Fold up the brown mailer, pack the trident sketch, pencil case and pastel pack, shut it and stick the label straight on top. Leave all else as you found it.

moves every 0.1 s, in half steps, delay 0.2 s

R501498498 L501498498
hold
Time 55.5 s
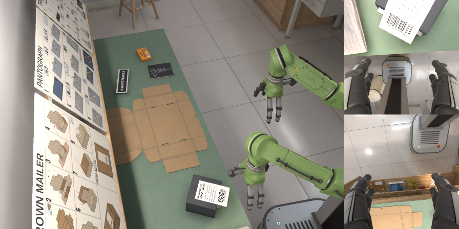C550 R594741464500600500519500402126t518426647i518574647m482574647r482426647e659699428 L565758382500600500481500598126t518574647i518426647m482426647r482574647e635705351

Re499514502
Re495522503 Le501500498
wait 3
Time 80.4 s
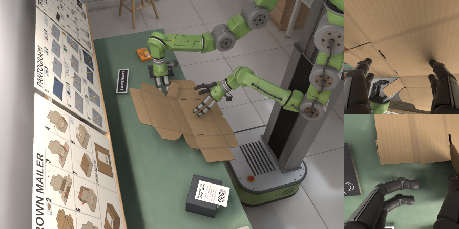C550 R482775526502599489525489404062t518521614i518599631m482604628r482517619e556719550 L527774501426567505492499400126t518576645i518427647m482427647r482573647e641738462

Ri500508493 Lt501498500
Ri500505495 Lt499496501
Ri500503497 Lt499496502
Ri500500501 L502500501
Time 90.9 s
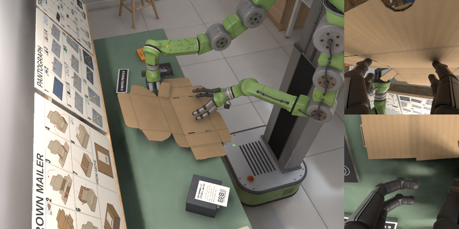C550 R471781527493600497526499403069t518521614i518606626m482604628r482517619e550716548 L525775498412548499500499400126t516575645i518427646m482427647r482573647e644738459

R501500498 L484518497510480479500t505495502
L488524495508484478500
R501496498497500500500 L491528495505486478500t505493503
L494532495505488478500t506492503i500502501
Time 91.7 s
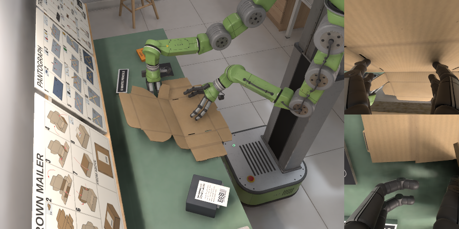C550 R472782527494600495526497403065t518521614i518602630m482603629r482517619e550716548 L520776497426566485519499402126t515575645i518425645m482427647r482573647e632739467

Ri500503497m500505495
R503494497497498497500i500502497m500507494 Lt508489504i500504502
R514490499488498490500i500502498m500505496 Lt509488504
R526484501480498480500
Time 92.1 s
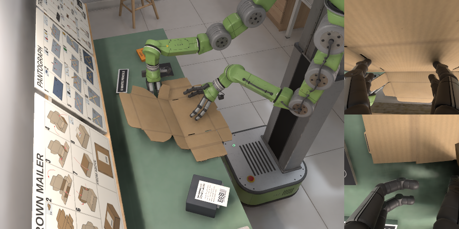C550 R472782527494600495526497404064t518521614i518601631m482601630r482517619e550716548 L519776497426566486518500402126t516576646i518426647m482427647r482573647e631739467

R533474502476498482500i500508494m500499501 Lt509487504i500504502
R537464497478498489500i500513488m500498502 Lt509486503
R538458496490498494500i500516487 Lt509485503i500504502
R539458494503494497500i500516487m500500501 Lt510484504
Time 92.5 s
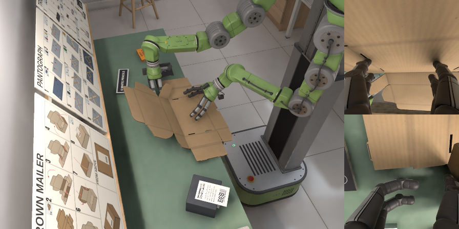C550 R476778528503599484525484404053t518521614i518590639m482604627r482517619e551716552 L519775498426566485518498402126t517576646i518426646m482427647r482573647e631739467

R535470493508492499500 Lt510482505
R525488492506494500500i500517487 L499544492
Ri500517488m500500499 Lt508480505
R506502492i500517488
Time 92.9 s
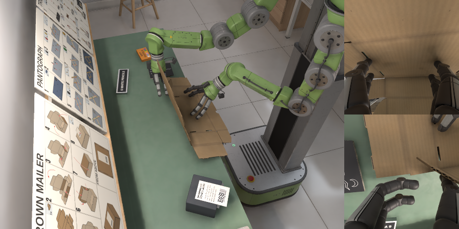C550 R482771528502599487523487404049t518521614i518586641m482602629r482517619e555718552 L520774498427566484519498402126t519577645i518428647m482427647r482573647e631739468

R498502499500500500500i500517488m500503497 L498502499500500500500t507479505i500503501
Ri500517488 Lt506480505
Ri500516486m500505495 Lt503486503
Ri500509491m500504497 Lt501498501i500499500
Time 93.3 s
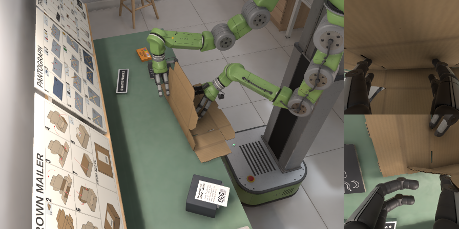C550 R482771528502599487522487403061t518521614i518597634m482601631r482517619e556719551 L520774498428567484518496402119t525563649i518428647m482427647r482573647e631739468

Ri500504495 Lt500501500i500498499
Rm500501499 Lt499504499i500498499
Ri500502497 Lt498507498
Ri500505495 L501502498t497507498
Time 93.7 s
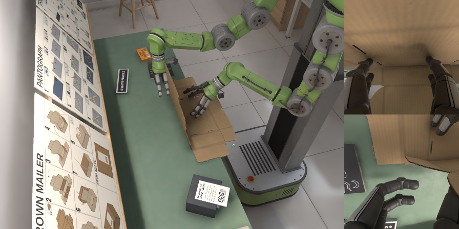C550 R482771528502599487523487403068t518521614i518605627m482604628r482517619e556719552 L520774498427566483519496402117t525561650i518428647m482427647r482573647e631739468

Lt497506499
Ri500504496 Lt497505499
Ri500500499 Lt497504499
Ri500499501
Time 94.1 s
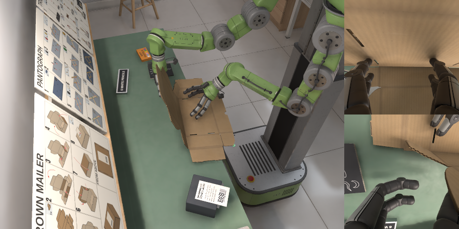C550 R482771528502599487523487404071t518521614i518608624m482604628r482517619e556719552 L519775498427566484519497402126t522570647i518428647m482427647r482573647e631739467

Ri500497502 Lt498501500
Ri500498502 Lt499500500
R501500498 L500502500i500499500
R497504497i500499501 L498508499503498500500
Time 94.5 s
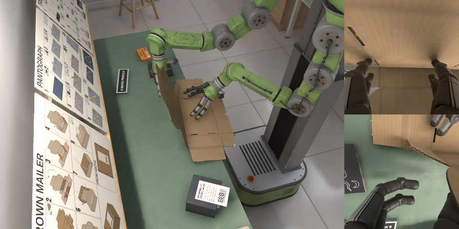C550 R482771528502599487523487404068t518521614i518604627m482604628r482517619e556719552 L520775498427566484519498402126t519573647i518427647m482427647r482573647e631739467

R493506496 L498516499504496501500
R491508498502498501500i500498502 L497520500504496501500
R490508497i500498502 L494520500504494501500i500501500
R488512495500498503500i500497504 L490520499503492500500
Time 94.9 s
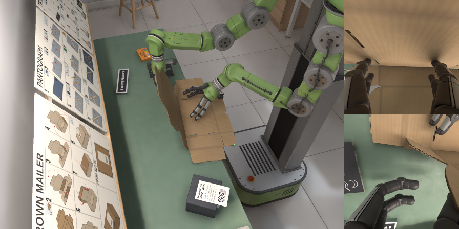C550 R480773528502599488524488404066t518521614i518603628m482604628r482517619e555718551 L519776498427566485521501402126t517575646i518426646m482427647r482573647e631739468

R485514495i500497503 L484518497501492498500t502497501
R484516494499498502500i500498502 L481518497501492498500t503495502i500503501
R482516493i500501499 L480516496501492498500t503493503
R482516493500498503500i500504496 L480516496501492498500t503491504i500506503
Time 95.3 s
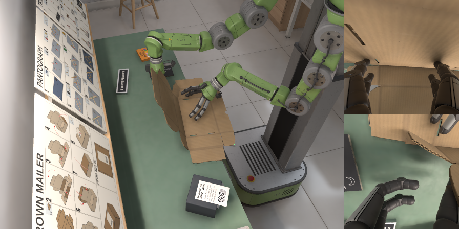C550 R478775527501599487525487404062t518521614i518599632m482604628r482517619e552717551 L516776498428566480527501404126t517579644i518423645m482427647r482573647e627739470

R484516494 L480516496503492500500t503489504i500507503
R484516494500498503500i500504496 L480516496502492501500t503487505i500509504
R484516494502498501500i500505495 L481516497502492501500t504485505i500510503
R484514494502498501500 L481516497503492500500t503484506i500510504
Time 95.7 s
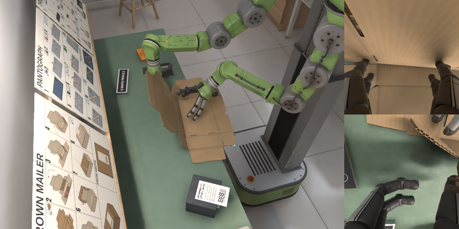C550 R475778526501599487526487404063t518521614i518600631m482604628r482517619e549715550 L513776498429567477532501405126t517580644i518423645m482427647r482573647e623738472

R485512495500498503500 L481516497503494500500t503483506i500511504
R491508498i500504496 L487516497502496501500t503481506
Lt503481506i500511504
Lt503481505
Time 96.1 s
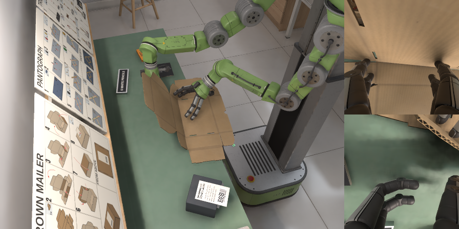C550 R472781525500599487527487405065t518521614i518602630m482604628r482517619e547713549 L510776498430567474536501407126t518578645i518424645m482427647r482573647e619737475

Lt503481505i500512504
Lt504480505
Li500513504
R497502500 Lt504481505
Li500513504
hold
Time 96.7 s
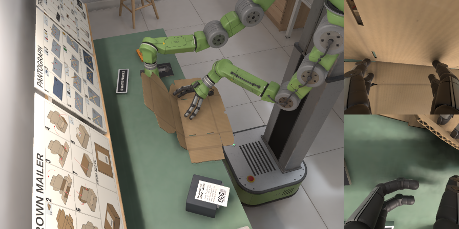C550 R472781525500599487527487405065t518521614i518602630m482604628r482517619e547713549 L510776498430566473536500407126t518574646i518426646m482427647r482573647e619737475

Lt504481505i500513504
hold
Li500513505
R499498517506500500500 L500506494504502501500t504481505
R496496541513500500500 L499488489504506501500
R495494559517500501500 L497484476505516507500i500510503
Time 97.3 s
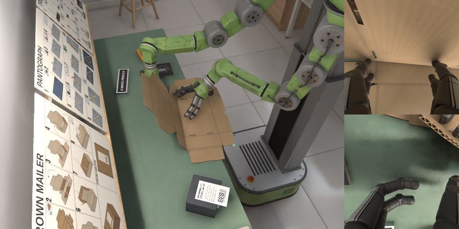C550 R472781525500599487527488405065t518521614i518602630m482604628r482517619e546713549 L510776498430566473536500407126t518573647i518427647m482427647r482573647e619737475

R498494564517498501500 L494490464504528511500t502491502i500498499
R506498563513500500500i500505495 L497502461502528513500t500507499i500491497
R513500561i500504496 L496512468502522510500t499512497i500490496
R514504546503500500500i500502498 L494518479502512507500t499513496
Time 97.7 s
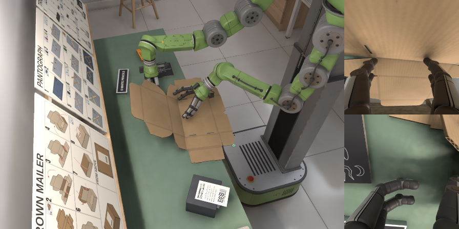C550 R470780539499600498528499404066t518521614i518603629m482604628r482517619e547714552 L508774492424563485521502402107t522557651i518434649m482427647r482573647e626739470

L490520487502502504500t499511496
L488518490502494501500t499510497
L486514488503490500500t500508498i500499500
L488512487504488498500t501505498
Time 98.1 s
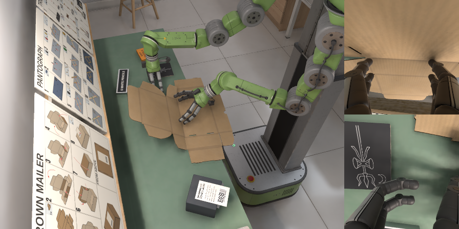C550 R472781545499600499528500404066t518521614i518603629m482604628r482517619e549715555 L506775490421561488517502401126t518570647i518428647m482427647r482573647e627739469

L489508488504488498500
L489508488503490500500t503501499
L491508489503490500500t503500500
L503496487501492498500t503499501
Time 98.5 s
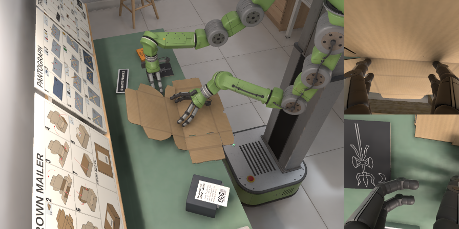C550 R472781545500600500528500404066t518521614i518603629m482604628r482517619e549715555 L503776488423561482524503403126t517576645i518425646m482427647r482573647e623738470

L524482484500494494500t503498501i500503501
L546476468500498494500t502498501
L560482446501500496500t500498501i500501500
L568494429t499499501
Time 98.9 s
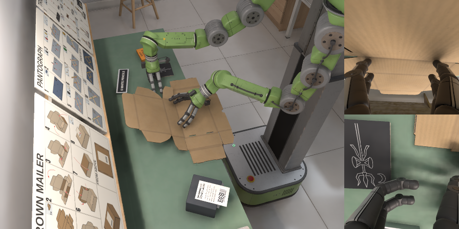C550 R472781545500600500528500404066t518521614i518603629m482604628r482517619e549715555 L505774485425563479528502404126t520575646i518427647m482427647r482573647e626738469

L569498425501500498500
L568500427501500496500i500499500
L565502427501500496500
L555508436
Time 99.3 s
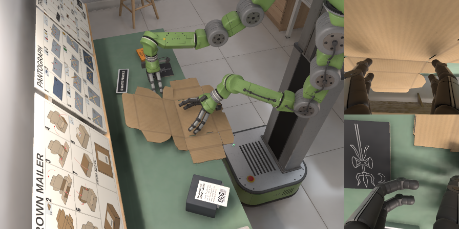C550 R472781545500600500528500404066t518521614i518603629m482604628r482517619e549715555 L521772469427566480528502404126t519573647i518427646m482427647r482573647e641738465

L543520450
L527518471500500500500
L513510488
Lt500499500
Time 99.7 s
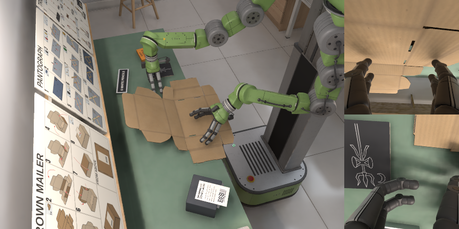C550 R472781545500600500528500404066t518521614i518603629m482604628r482517619e549715555 L529775459428566481527502404126t519573647i518427647m482427647r482573647e652736465

hold
L500502500
hold
R503498500
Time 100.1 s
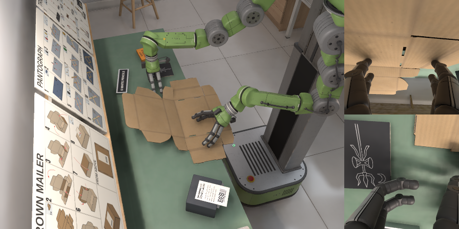C550 R472781545500600500528500404066t518521614i518603629m482604628r482517619e549715555 L530775459428566481527502404126t518573647i518427647m482427647r482573647e652736465

R506496500
hold
Lt501500500
hold
hold
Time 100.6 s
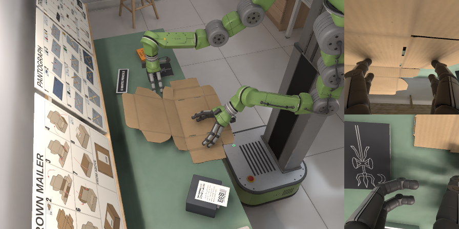C550 R472781545500600500528500404066t518521614i518603629m482604628r482517619e549716555 L529775459428566481527502404126t518573647i518427647m482427647r482573647e652736465

L499482504
L497466516
L489470543500504500500
L483490575498506499500
L479500590498506499500
